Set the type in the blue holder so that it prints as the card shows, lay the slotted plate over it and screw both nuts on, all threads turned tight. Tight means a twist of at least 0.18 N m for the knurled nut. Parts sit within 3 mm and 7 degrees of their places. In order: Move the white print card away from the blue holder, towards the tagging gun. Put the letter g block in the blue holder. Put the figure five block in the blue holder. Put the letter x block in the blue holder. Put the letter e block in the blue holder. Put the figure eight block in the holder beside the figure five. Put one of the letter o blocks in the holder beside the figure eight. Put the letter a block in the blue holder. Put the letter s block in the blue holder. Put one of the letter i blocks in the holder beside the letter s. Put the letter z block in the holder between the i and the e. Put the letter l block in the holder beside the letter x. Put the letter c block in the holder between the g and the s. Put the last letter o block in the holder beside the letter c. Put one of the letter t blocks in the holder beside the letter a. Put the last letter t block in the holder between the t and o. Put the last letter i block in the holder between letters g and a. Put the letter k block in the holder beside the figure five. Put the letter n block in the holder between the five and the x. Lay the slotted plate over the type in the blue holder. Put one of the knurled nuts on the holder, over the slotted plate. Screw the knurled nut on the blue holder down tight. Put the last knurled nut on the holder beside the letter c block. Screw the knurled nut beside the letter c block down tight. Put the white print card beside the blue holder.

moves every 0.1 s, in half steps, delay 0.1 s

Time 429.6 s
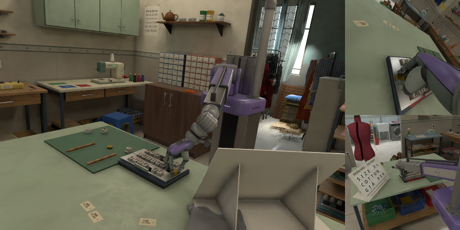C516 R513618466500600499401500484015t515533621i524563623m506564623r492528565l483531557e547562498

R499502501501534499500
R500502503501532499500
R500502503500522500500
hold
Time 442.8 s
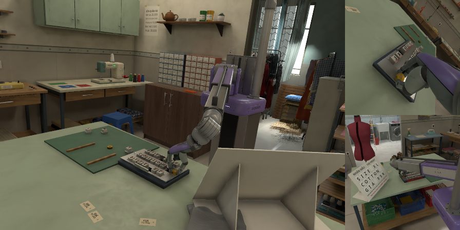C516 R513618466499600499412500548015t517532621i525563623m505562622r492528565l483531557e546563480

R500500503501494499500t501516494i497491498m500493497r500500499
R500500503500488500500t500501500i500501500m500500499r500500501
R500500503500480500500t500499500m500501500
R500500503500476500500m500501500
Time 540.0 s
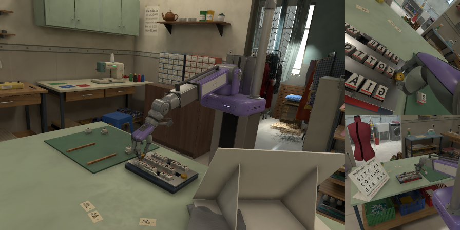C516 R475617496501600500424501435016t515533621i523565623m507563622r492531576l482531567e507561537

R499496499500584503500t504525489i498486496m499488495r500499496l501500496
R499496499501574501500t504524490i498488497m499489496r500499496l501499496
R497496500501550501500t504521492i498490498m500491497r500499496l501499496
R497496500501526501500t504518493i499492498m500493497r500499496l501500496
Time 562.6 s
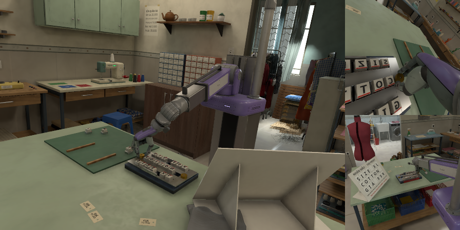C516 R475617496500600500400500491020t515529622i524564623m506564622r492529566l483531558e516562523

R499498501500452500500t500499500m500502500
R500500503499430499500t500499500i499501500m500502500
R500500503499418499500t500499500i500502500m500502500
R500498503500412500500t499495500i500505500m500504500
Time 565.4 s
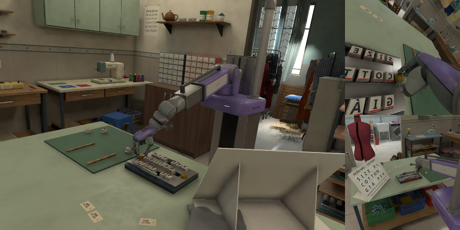C516 R475618496500600501411501455021t513528621i524565623m505564622r492530571l484530561e514561529

R499498501497410500500t501495500i500510500m501507500r500501503l500500503
R499496501497412500500t502494501i499506500m501506501
R499496501497420500500t502497501m501502501r500501503l499502505
R499496501499438499500t501504501i500491500m500497501r499501504l499502507
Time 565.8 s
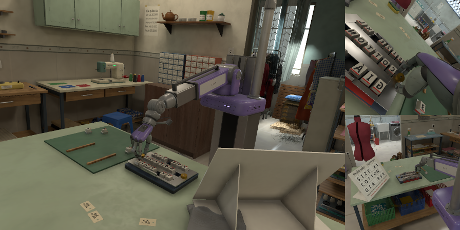C516 R475617496499600501454501411034t514523622i524573623m506571622r492530574l483530564e503561539

R499498501499464499500t500506500m500496500l499502506
Rt500506500m500495500
R500498503499502499500m500498500
R500498503499522499500t501514496i499492498m500493498r500499498l501500500
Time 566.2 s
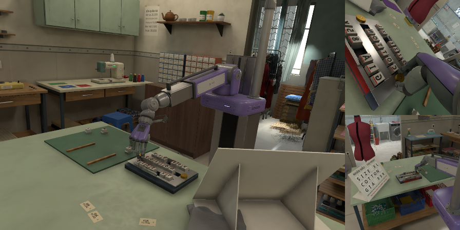C516 R475617496499600500475500403022t515528622i524565623m506566623r491532578l482532570e496561541

R500498503499548499500t502520492i498488497m500491496r501499496l501499496
R500498503500570500500t501510496i499492498m500496498l502499496
R500498503500582500500t502509497i498492498m500496498r500499496l502499496
R500498500501588501500t502511496i498491498m499495498r500499496l502500496
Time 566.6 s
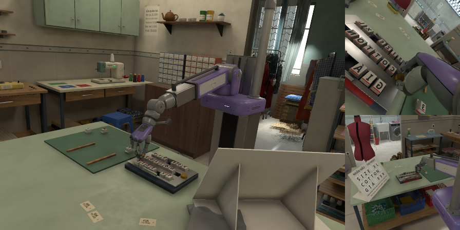C516 R475618496501600500441501419018t514531621i525563623m506565622r492531575l483531566e503561540

R500498500501590501500t503514495i498489497m499493497r500499496l501499496
R499496501500586503500t503517494i498488497m500492497r500499496l501499496
R499496501500580503500t504519493i498487497m500491497r500499496l500500497
R499496501501562501500t504521492r500499496
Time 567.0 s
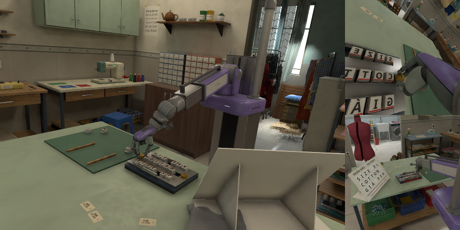C516 R475618496501600499405500469017t514531621i525562623m506563621r492529571l484530561e513561530

R499496501501538501500t504520492i497488497m500493497r500499496l500500498
R500498503501518501500t504516494i497492498m500495498r500499496l500500498
Rt504510497i498495499m500499500r500500496
Rt504506498i499497499m500501500r500500496l500501499
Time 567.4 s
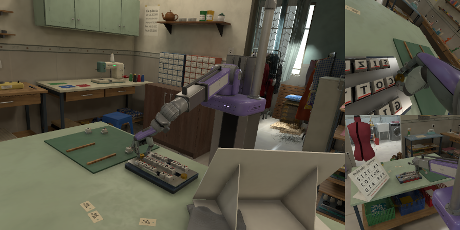C516 R475618496500600500400499493017t514531621i524562623m506563622r492528567l484530558e516562523

Rt503504499i499497499m500501500r500501498l500501501
Rt502504499l500501503
Rt501503499i499498499r500501500l500500502
R500498503500494500500t500501500i500499500r500500499l500499500
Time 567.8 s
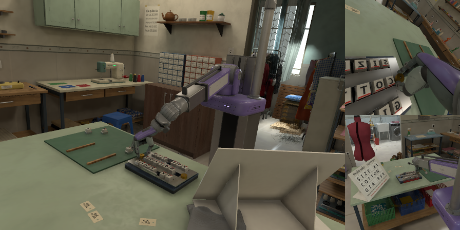C516 R475618496500600500400500493019t515529621i524563623m506564622r492529566l483531558e516562522

R500498503500486500500t500501500i501500500r500499499l500500499
R500498503500464500500t500499500i500501500m500501500
R500498503499440499500
R500498503499424499500t499499500i499501500m500502500
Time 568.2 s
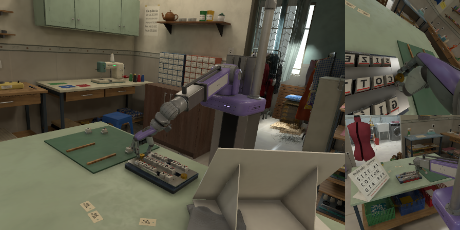C516 R475618496500600500403500475021t515529622i525564623m506565622r492528565l483531557e515562525

R499498504500414500500t499497500i500503500m500503500
R499498504500410500500t499495500i500505500m500503500l501500500
R499498504497412500500m500501500
R499498501497418500500t500496500i500501500
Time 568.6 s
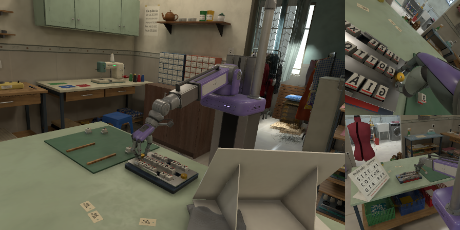C516 R475618496500600501435501424028t515526621i524568623m506568622r492528565l483531557e508561537

R499496501497426500500t500501501i500495500m500500501r499503513l499501514
R500496500499450499500t500504501m500497501
R499498501497474497500t500505500
R499498501499494499500t500506500m500496500
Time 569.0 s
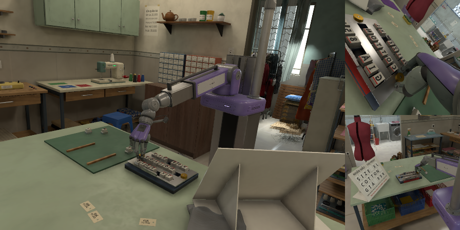C516 R475617496499600500474500404025t515526622i524565623m506567623r492531577l482531569e497561541

R500498503499510499500t501507498i499494499m500497499r500500499l500501501
R501498501500536500500t502518493i498488497m500492496r500499496l501500497
R500500503500560500500t502513495i498490498m500495497l502499496
R501498501500576500500t502513496i498489498m500494498r500499496
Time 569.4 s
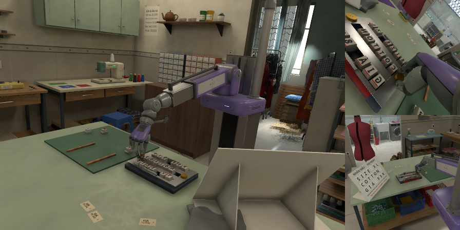C516 R475618496500600500459500409017t514531621i524564623m506563622r491531576l482532568e498561541

R501498501500586500500t503517495i498487497m500492498r500499496l502500496
R501498501501590501500t503518493m500491497r500499496l501499496
R501498501500590503500t504516494i498488497m499493497r500499496l501499496
R501498501500584503500t503508498i498493499m499497499r500499496l501499496
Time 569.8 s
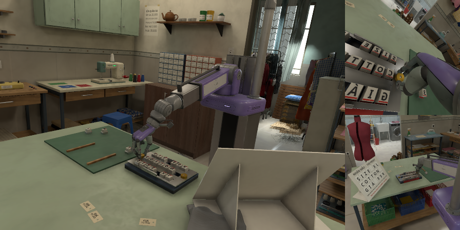C516 R475618496501600500415501448017t514531621i525563623m507563622r492529572l483531563e510561535

R500496503501574501500t503501500i499497499m500501500r500499496l501500496
R499496501501550501500t503503499i499496499r500499496l500501499
R499498501501526501500t502503499i499497499r500500498
R501498501500506500500t500502500i500499500m500499500r500500501l500500501
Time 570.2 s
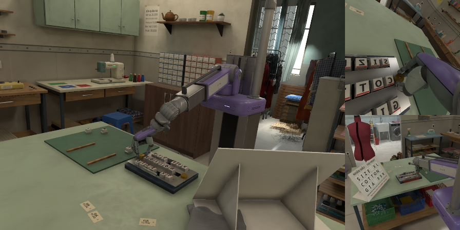C516 R475617496500600500401500490020t515529622i524563623m506563622r492528568l483530559e515561524

R501498501500490500500t499501500i500501500m499500500
R500498503500464500500
R500498503500440500500t500500499i500501500m500501500
R500498503500422500500t500499500m500502500
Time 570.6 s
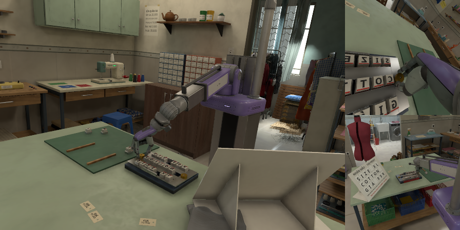C516 R475617496500600500403500475020t514529622i524565623m505564622r492528570l483530560e515561525

R500498503500414500500t500497500i500502500m500504500
R499498501497412500500t500495500i500506499m500505500r500501502l500500502
R499498501497410500500t500495500i499507499m501505500r500502505l499501505
R497498503497416500500t501495500i499503499m501503500
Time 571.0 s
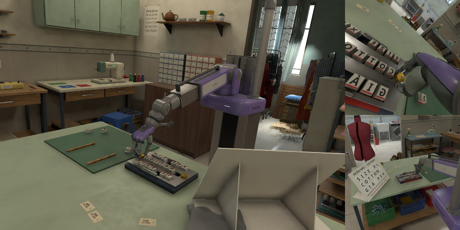C516 R475618496500600501435501424027t515526621i524569623m506568622r492529571l483530561e508561537

R497496503497426500500t501501501i500496500m501499501r499502506l499502509
R499496501499450499500t500504501m500496501
R499498501499474499500i500497500m500496500
R500498503499494499500t500505500i500496500m500495500
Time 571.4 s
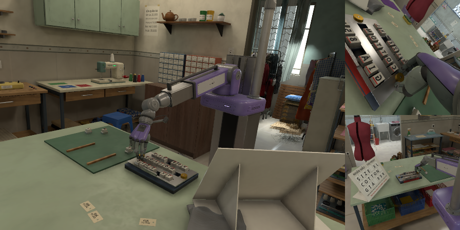C516 R475617496499600501474500404026t515527622i524567623m507568623r491531578l482532570e497561541

R500498503499510499500t500507498i499497500m500496499r500500499l501500500
R499500501499536499500t502520492i498490498m499489496r500499496l501500497
R500500503500560500500t502523491i498489497m499488495l502499496
R501498501500578500500t502519492m499491496r500499496l502499496
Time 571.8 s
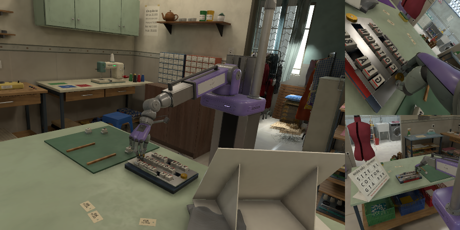C516 R475618496501600500459500409017t515532621i524565623m506563622r491531577l482532568e498562541

R500498500501586501500t502520492i498487497m500490496r500499496l502499496
R500498500501590501500r500499496l501499496
R500496500500588503500t502518493i498489497m500491497r500499496l501499496
R499496501500584503500t503517493m500492497r500499496l501500496
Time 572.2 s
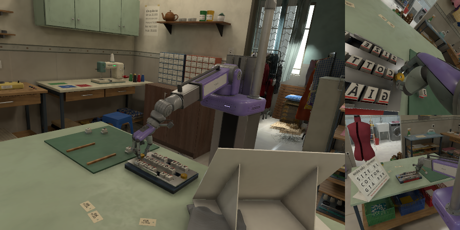C516 R475618496501600500414501449017t514532621i524564623m506563622r491530573l484530563e510561535

R499498501501574501500t502510497i499495499m500496499r500499496l501500497
R499498501501550501500t502509497m500497499r500499496l500500498
R499496501501526501500t502512497i499494499m500496499r500499496l500500498
Rt502512496r500500496
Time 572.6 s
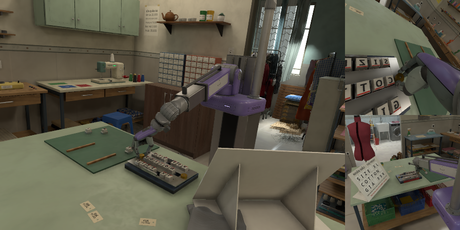C516 R475617496500600499400500490018t514531621i524564623m506563623r492529569l484530559e516562524

Rt502511497r500500496l500501499
Rt503510497i499495499m500497499
Rt502509498i499496499r500500497
Rt502508498m500498499
R500498503500498500500t501504499i500498500m500499500r500500499
R500498503500494500500t500501500i500499500m500499500r500500501
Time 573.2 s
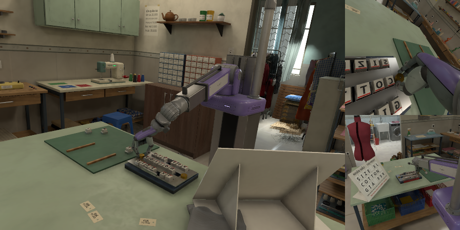C516 R475617496500600500400500492018t514530622i524564623m506563623r492528565l483531556e516562522

R499498501500476500500t500499500i500501500m500501500
R499500501500452500500
R500500503499430499500t500499500i500502500m500502500
R500500503499418499500i500502500
